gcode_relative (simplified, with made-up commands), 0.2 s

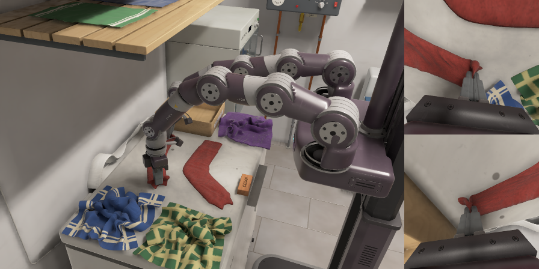R 675 -129 24, 23 -3 -97, 16 99 1, 4. L 581 158 25, 0 1 -100, -69 72 0, 4. Base. Camera 142 968 812, 27 -79 -54, -94 -34 2

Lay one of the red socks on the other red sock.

T1 G91 G1 X-6.9 Y2.3 Z12.7 A-0.3 B0.8 C0.3 S0.0
T2 G91 G1 X-6.1 Y-4.2 Z14.2 A-0.2 B0.3 C0.4 S2.8
